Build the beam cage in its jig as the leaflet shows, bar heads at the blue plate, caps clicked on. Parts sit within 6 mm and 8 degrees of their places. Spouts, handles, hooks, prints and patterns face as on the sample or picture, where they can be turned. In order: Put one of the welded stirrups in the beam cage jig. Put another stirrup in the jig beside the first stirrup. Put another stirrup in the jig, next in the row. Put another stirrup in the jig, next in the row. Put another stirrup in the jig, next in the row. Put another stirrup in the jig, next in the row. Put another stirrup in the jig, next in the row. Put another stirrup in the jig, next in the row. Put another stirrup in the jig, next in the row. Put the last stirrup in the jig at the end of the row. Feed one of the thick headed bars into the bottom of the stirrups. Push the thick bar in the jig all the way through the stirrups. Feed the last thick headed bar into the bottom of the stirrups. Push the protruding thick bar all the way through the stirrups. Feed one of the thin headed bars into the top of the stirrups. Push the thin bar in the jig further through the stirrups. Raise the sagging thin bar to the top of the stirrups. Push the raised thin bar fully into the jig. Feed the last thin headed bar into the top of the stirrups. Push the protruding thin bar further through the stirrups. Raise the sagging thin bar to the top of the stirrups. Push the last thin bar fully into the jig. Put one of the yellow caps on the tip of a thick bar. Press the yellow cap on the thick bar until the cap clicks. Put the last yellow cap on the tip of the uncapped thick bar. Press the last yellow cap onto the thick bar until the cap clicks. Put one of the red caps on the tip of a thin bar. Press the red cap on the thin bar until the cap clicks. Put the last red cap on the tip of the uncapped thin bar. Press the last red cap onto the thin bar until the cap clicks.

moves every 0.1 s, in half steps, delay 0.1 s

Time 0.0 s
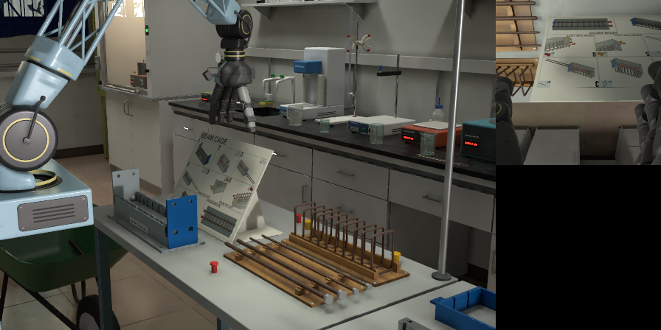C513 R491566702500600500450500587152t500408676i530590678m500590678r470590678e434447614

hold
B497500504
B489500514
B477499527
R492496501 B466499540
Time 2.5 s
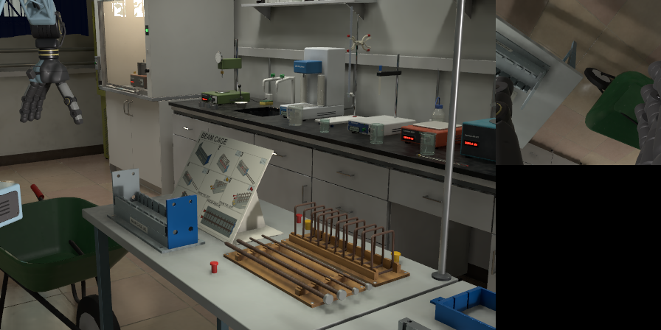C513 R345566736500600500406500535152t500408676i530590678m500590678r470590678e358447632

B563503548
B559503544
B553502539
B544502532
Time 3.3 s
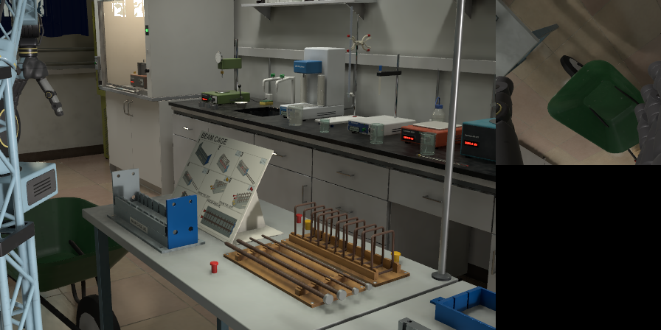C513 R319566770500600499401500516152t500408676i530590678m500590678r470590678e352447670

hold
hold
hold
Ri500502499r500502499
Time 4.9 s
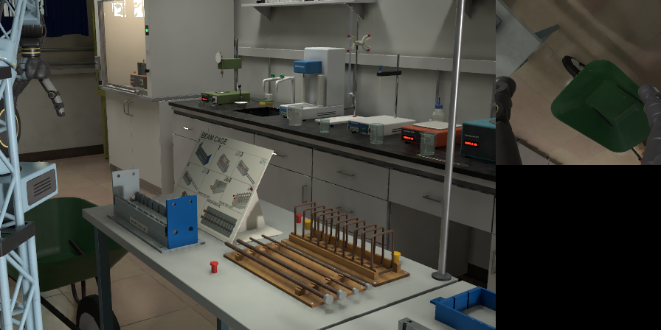C513 R326567767500600500403500522147t500414676i530625657m500584679r470625657e354446667

R603504461500532500500t500510499m500489499
R614502457500534500500t500509499m500489499
R620502456500534500500t500507500m500490500
R622502458500536500500t500506500m500490500
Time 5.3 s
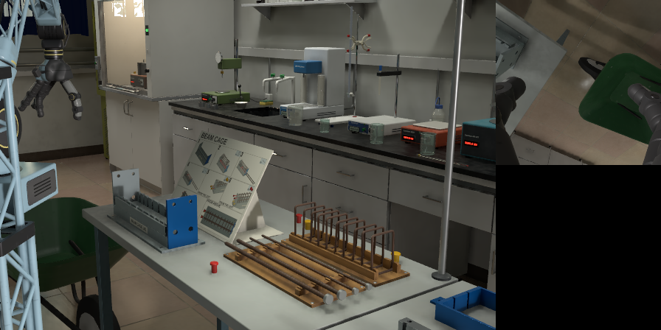C513 R347567759500600500410500543124t500424676i530625657m500571678r470625657e358442660

R622500458498536500500t500506500m500489500
R621498458498536498500t500507500m500488500
R621498460500536498500t500508499m500495500
R621498460500536498500t500508499m500495500
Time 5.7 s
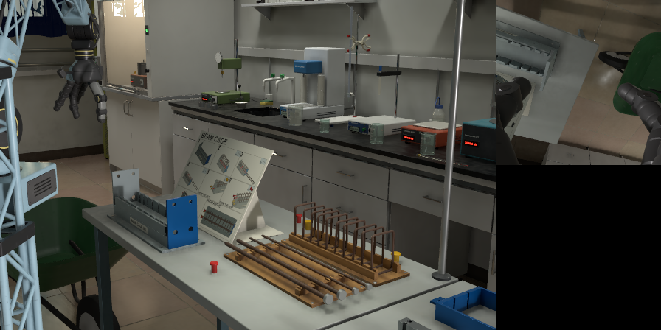C513 R373567750500600500425500566105t500430676i530625657m500559678r470625657e363439652

R623498462500536500500t500509500
R623498462500534500500t500505500m500499500
R623498462498534498500t500504501i500498501m500488500r500498501
R621498462498536498500t500498500i500499500m500499500r500499500
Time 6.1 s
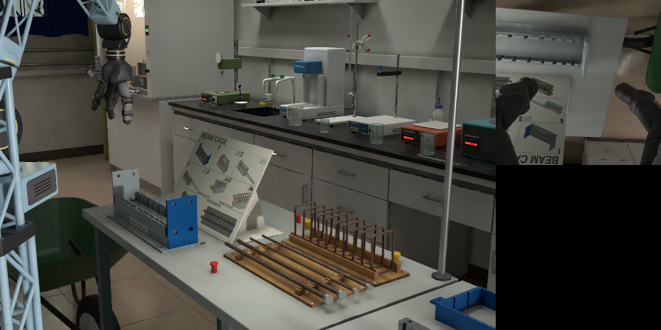C513 R400567742500600500445500584095t500438676i530625657m500556678r470625657e369438647

R621500462500536500500t500501500i500501499r500501499
R623500462500536500500i500502499m500502500r500502499
R623500460500536498500t500504500m500503500
R621502462500534498500t500504500
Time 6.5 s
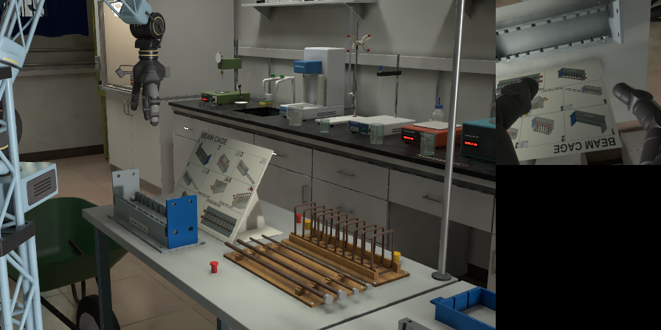C513 R430567732499600500474500596091t500439676i530625656m500554678r470625656e378440647

R619502462500534498500
R621502460500536498500i500501499r500501499
R621506458500536500500
R621508458500536500500
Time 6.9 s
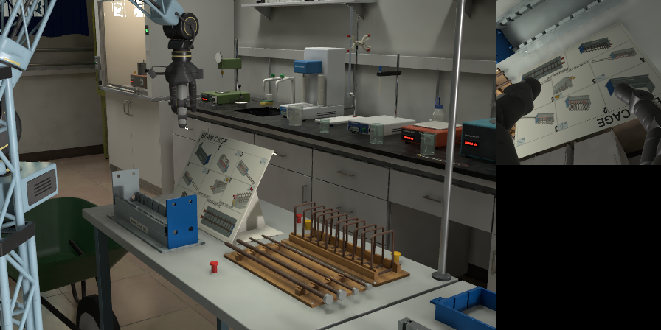C513 R453567725499600500497500600090t500442676i530623658m500555678r470623658e385442648

R621512458500536498500
R620514456500536498500
R618520455500534498500
R615528451500534498500
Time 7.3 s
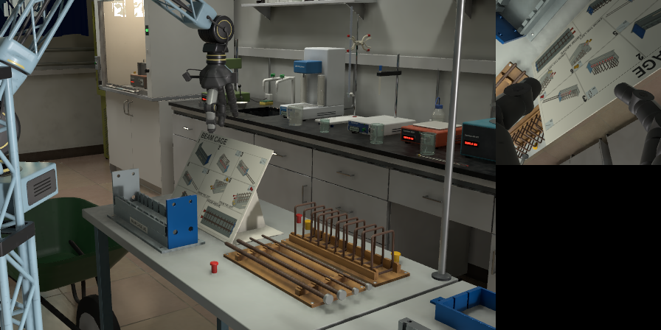C513 R480570716499600500524501597090t500442676i530623658m500556678r470623658e397449651

R611536448502536498500
R604546445502536498500
R597556442500536498500
R591566441500536500500
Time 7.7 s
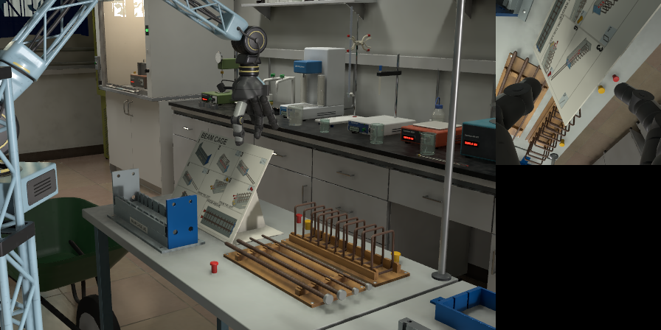C513 R503579704499600500549500587090t500442676i530623658m500556678r470623658e410458653

R587570442502536500500
R589570441502534498500
R590564445500534498500
R587554454500532498500
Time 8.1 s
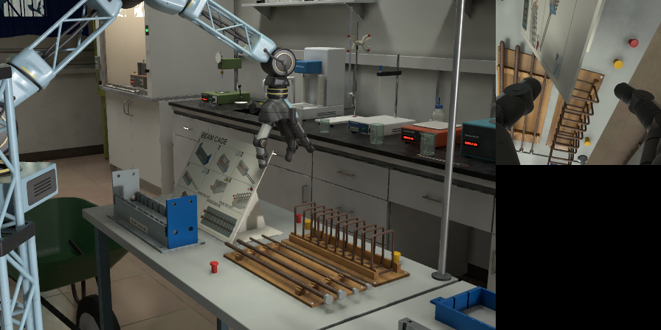C513 R523594691499600500571501571090t500442676i530623658m500556678r470623658e425470654

R577540462500526498500
R554524474500518498500
R532512486502510498500
R513504496502504498500
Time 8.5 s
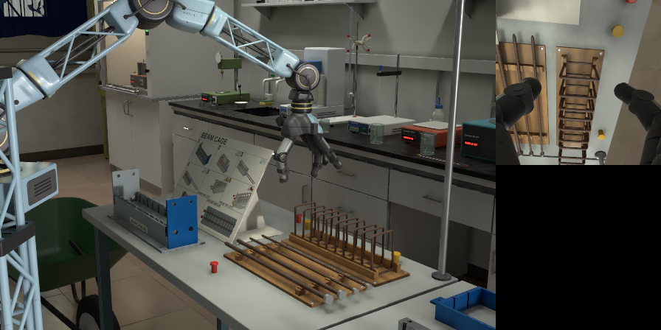C513 R538602684499600500582501557090t500442676i530623658m500556678r470623658e438484654

hold
hold
hold
hold
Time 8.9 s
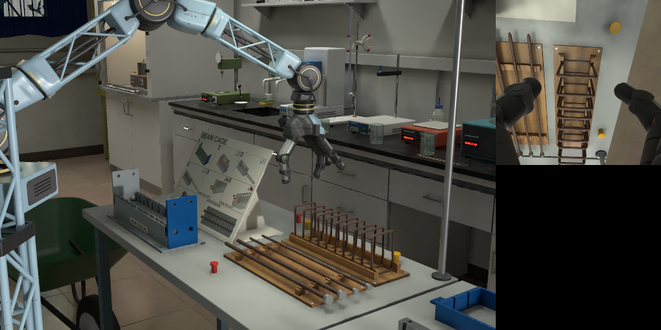C513 R539602684500600500583500556090t500442676i530623658m500556678r470623658e438484653

R503520493
R508544488
R511566484500502500500
R509574482
